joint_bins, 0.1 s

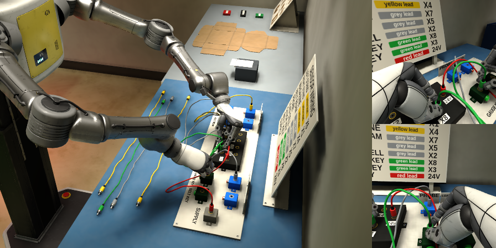R joints 67 49 -84 84 -149 37 -66, 740 -143 69, 24 47 -85, 94 -35 7, 0, tips 17 40 134, 18 62 136, 7 49 68, -11 46 60. L joints 61 29 -69 68 78 -30 35, 771 -1 70, -17 -51 -84, -94 35 -2, 0, tips 17 -39 135, 18 -61 137, 7 -48 68, -11 -46 61. Torso joints 821. Base. Camera 908 -1108 926, -20 80 -57, 97 24 1

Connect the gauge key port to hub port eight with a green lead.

128 128 128 128 128 128 128 0 128 128 128 128 128 128 128 128 128 128 128 128 128 127 128 126 130 128 126 0 128 128 128 128 128 128 128 128 128 128 128 128 128 128 128 128
